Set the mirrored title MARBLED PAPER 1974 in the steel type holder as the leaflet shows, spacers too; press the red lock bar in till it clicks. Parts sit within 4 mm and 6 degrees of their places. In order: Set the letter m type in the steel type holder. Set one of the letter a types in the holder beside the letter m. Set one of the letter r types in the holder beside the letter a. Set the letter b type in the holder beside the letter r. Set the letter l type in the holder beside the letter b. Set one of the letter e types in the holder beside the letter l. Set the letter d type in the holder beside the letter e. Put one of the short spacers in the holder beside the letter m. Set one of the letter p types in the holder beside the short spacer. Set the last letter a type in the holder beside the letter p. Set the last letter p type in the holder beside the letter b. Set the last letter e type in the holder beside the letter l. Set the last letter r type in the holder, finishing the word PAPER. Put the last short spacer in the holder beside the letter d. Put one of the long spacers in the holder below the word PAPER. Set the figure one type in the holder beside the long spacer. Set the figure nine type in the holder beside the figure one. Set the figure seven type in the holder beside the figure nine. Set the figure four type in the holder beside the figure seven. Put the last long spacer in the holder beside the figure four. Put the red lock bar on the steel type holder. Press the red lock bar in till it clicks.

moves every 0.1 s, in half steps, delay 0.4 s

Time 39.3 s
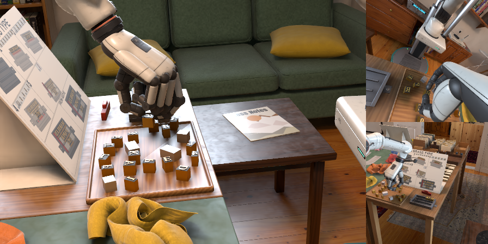C524 R474604492489599502598511482005t525547655i525585657m509561594r486558584l470558576e546505496

R495498534501438506500m500502498r499502498
R495498534501436506500
R495498534499438504500
R495498534499438504500
R493498534499438504500
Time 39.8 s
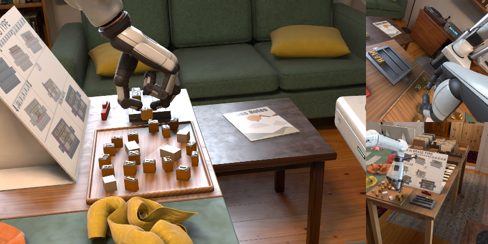C524 R472603500485599494592516536006t525547655i525585657m509563590r486559580l469559573e550501494

R492498532499438504500
R492498532499438504500
R493498534499438504500
R493498534498438502500
R492498532498438502500
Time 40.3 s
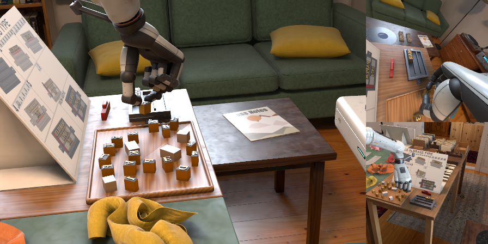C524 R470603508488598483555521581006t525547655i525585657m509564589r485560580l469559573e558494495

R492498530498440502500
R492496530496438503500
R490498531496438501500
R490498531498440502500
R492498530498438502500
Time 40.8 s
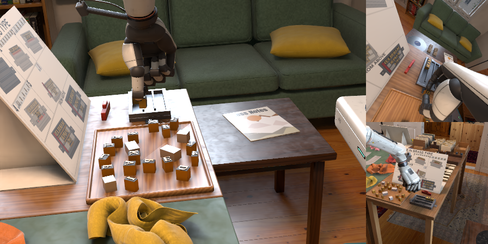C524 R468603516499597476500524597006t525547655i525585657m509564589r485560580l469559573e566488498

R492496530498438502500
R492496530498438502500
R491498528498440500500
R491498528498440500500
R491498526498442502500
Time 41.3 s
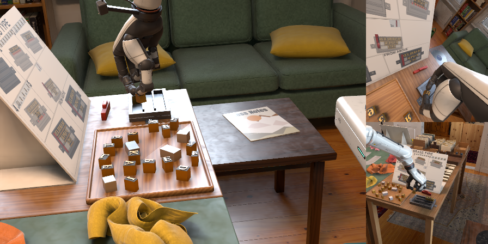C524 R466603524514596478445526579006t525547655i525585657m509564589r485560580l469559573e571486503

R493498524498444502500
R493500526498442502500
R493502524498448502500
R494506522498452500500
R497508515498462500500
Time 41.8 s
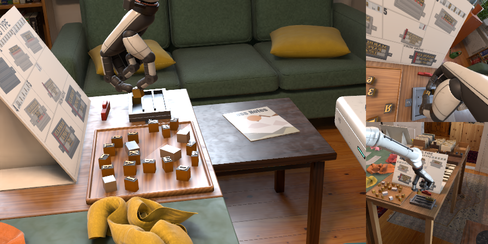C524 R464603532525596489411527537006t525547655i525585657m509564589r485560580l469559573e570487509

R498508513498472500500
R500506508498482502500
R499504504498490502500
hold
hold
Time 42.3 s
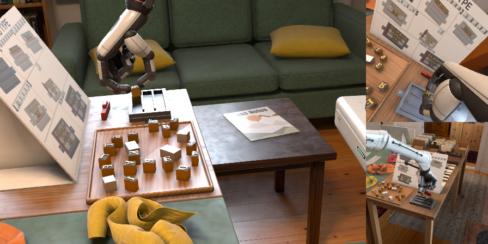C524 R462605538528596500404528495006t525547655i525585657m509564589r485560580l469559573e565490514

hold
R503508504500500500500
R502518508
R501522506
R500516502
R502510500498500509500
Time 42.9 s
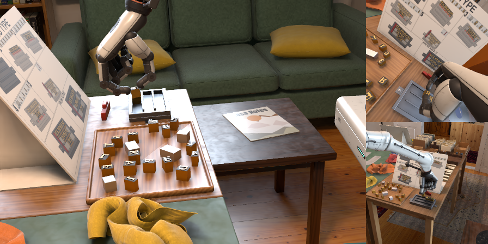C524 R461606540527596502404527488006t525547655i525585657m509564589r485560580l469559573e564492516

R504502499498500519500
R506498501497500525500
R507498503495500527500
R507502505496500523500
R505504507499500515500
